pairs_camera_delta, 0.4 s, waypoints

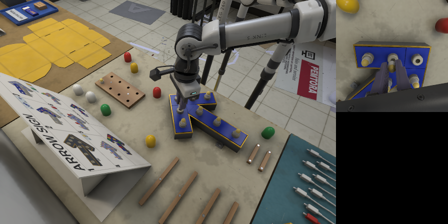R 44 -29 600, -3 60 80, -36 -75 55, 14. Base. Camera 548, 4 -60 -80

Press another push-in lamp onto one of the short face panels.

position x=-1 y=+7 z=+10 grip=-8
